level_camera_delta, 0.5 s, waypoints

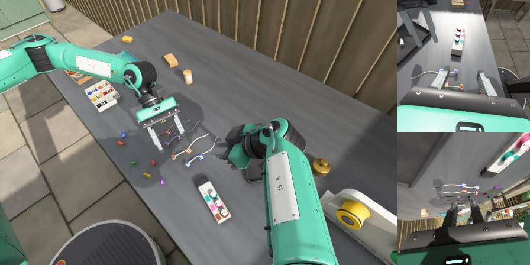R 4 545 341, -63 68 36, -50 0 -87, 28. L -126 531 360, 34 70 -63, -88 0 -48, 62. Camera 1457, -8 80 59, 100 9 0

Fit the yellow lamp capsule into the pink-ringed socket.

R381498470499494501500 L471499531498500499500
